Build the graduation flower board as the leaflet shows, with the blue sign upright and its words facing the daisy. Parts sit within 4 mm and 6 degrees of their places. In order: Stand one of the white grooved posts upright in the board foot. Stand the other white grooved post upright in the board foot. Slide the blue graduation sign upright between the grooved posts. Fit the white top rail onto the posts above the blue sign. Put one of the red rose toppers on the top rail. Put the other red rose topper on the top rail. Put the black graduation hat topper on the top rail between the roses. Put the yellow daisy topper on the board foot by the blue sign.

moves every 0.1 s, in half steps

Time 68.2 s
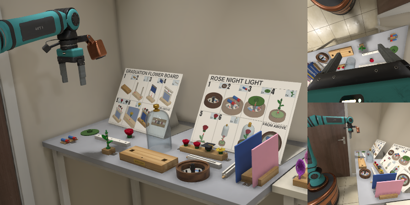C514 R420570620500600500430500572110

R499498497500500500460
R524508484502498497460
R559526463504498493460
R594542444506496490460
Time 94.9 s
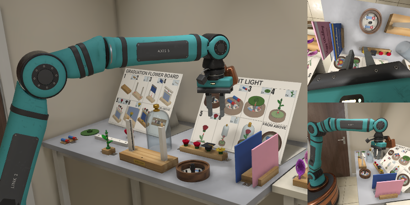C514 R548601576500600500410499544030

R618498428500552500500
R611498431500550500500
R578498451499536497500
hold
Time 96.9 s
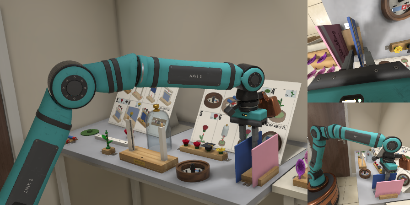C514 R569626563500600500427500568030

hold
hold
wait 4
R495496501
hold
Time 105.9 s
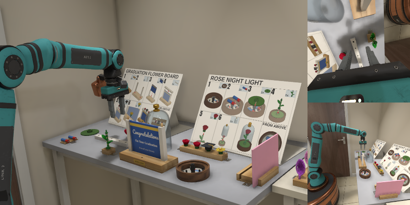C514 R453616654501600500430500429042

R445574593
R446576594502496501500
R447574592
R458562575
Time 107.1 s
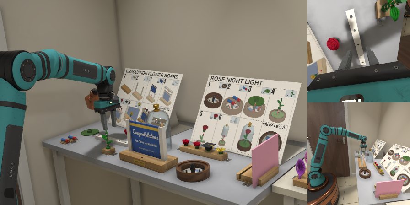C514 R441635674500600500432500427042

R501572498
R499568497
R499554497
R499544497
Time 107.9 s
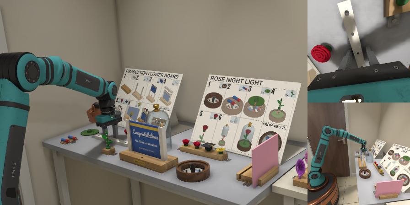C514 R441650674500600500432500427042

R501498498500500500460
R499496497500500500460
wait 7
R502496497
hold
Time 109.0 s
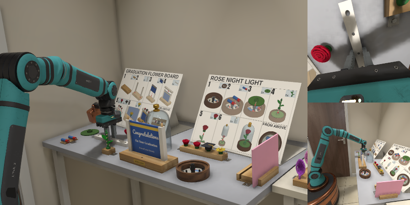C514 R441650674500600500432500427024

hold
hold
R503460490
R509424482
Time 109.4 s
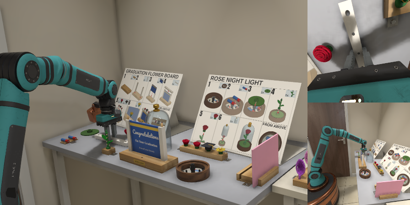C514 R442647673500600499432500427024

R525396459
R537390438
R548394424500502500500
R551394414
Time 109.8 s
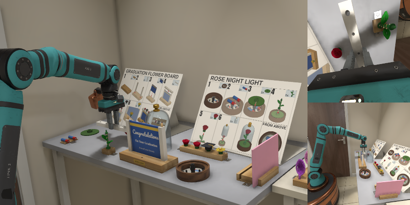C514 R448629663500600500431500427024

R553400411
R556404406
R559410402
R561416399500502500500
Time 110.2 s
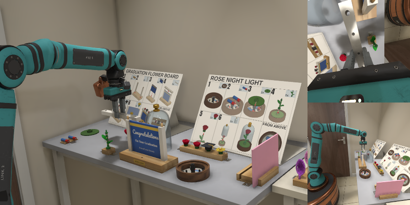C514 R458613647500600500431500428024

R564424394
R567432391
R569444385498502499500
R570458383
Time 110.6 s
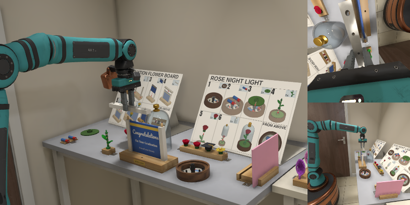C514 R469602629499600500430500428024

R571476382
R569494388498502499500
R558516407
R542528430
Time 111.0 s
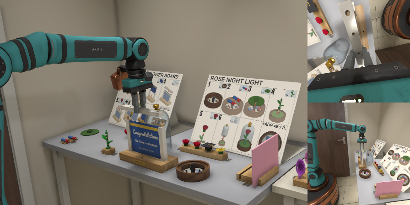C514 R480602611499600500430500429024

R525526459
hold
R501502494
hold
hold
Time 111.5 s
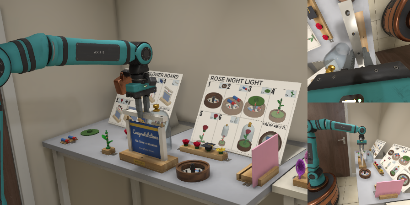C514 R483605607500600500430500429024

hold
hold
R497498501
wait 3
R498500499
R497504501
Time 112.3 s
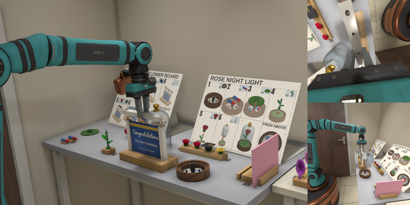C514 R482605608500600500430500429024

R497510501501502498500
R497514501
R498516499
R498516499
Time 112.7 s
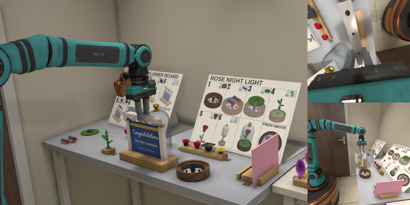C514 R482607608500600500429500430024

R499516497
R499516497
hold
R498504499
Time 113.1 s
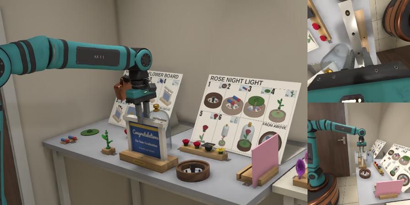C514 R482610608500600500429500430024

hold
hold
R498500499500500500519
hold
hold
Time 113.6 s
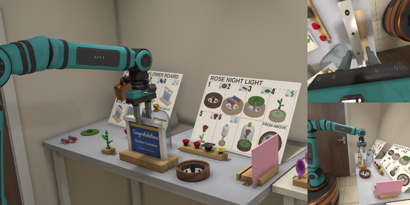C514 R482611608500600500429500430043

hold
R498482499
R500458500
R514442504502498504503
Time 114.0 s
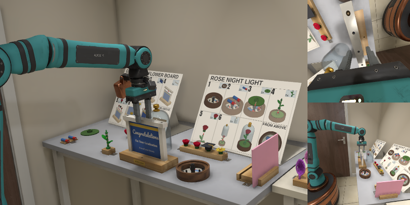C514 R482607608500600500429500430043

R538444511508498510500
R569466520511498516500
R594494526515498521500
R609520524518498520500
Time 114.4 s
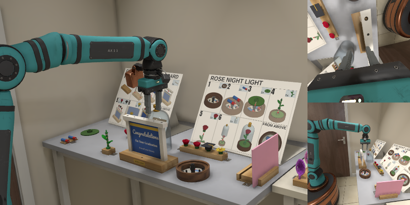C514 R494602612491599507430498429043

R615536515519498518500
R613548509520498517500
R611556508519498516500
R607564508517500515500
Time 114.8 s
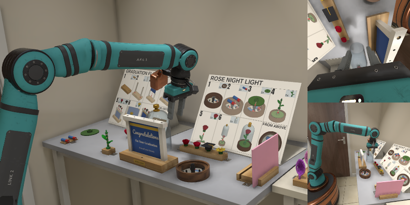C514 R514611614480596518431499428046

R603568510517500515500
R601572511517500515500
R599572510517498515500
R581562509513498513500
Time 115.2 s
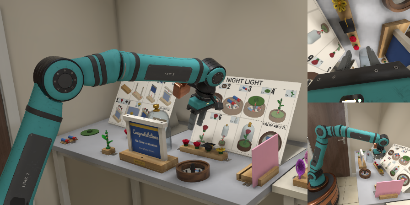C514 R531623616471592527431500427046

R548536505
R517512503
hold
R498498499
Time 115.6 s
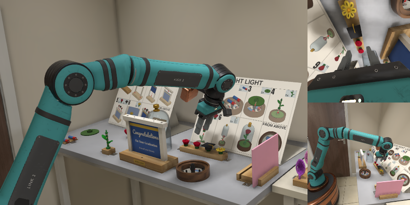C514 R536626616469591529432500427046

hold
R497504501
R488526509
R478554517
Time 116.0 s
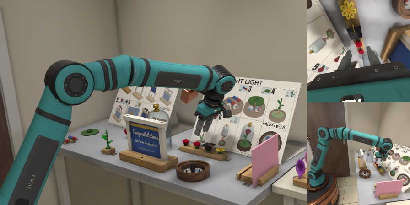C514 R535629617469591529432500427046

R473566521
R474562520
R478550517
R483540513
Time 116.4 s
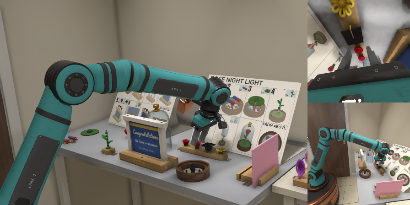C514 R531640621469591529432500427046

R488526509
hold
hold
R498496499500500500473
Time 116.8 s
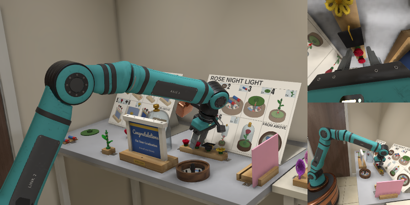C514 R530643621469591529432500427046

hold
hold
hold
hold
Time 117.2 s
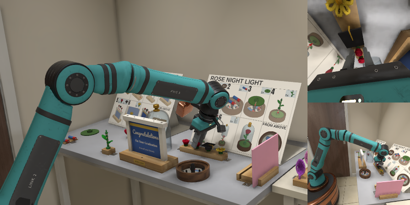C514 R530643621469591529432500427025

hold
hold
hold
R497476501
R495452501500500500496
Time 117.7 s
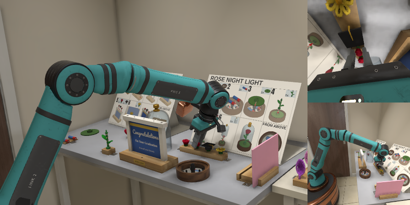C514 R530642621469591529432500427022

R483428501500500500505
R467418501
R441412502
R415410503499500502500
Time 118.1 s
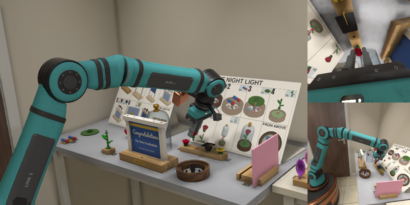C514 R526629621469591529432500427021

R397410501499502502500
R391412500
R387414493
R387418491502502501500
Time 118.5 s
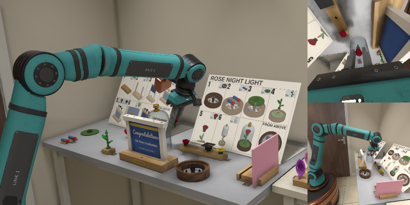C514 R508615622469591529431499428021

R384422487
R383424486500502500500
R381428485501502498500
R382436483
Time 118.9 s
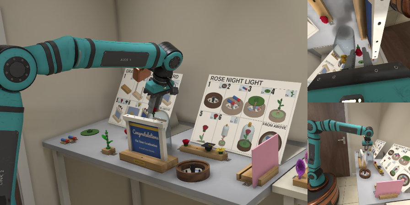C514 R488602619469591529430500429021

R396462487
R417490490
R449506495
hold
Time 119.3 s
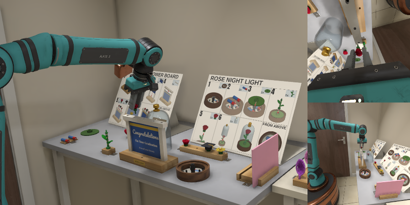C514 R473598617470591530430500429021

R494500499500502500500
hold
hold
hold
R499500497
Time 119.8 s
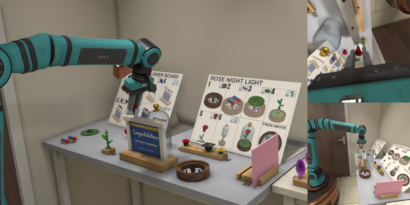C514 R473599617470591530429500430021

R501504498502502501500
R501510498
R498514499
R498516499
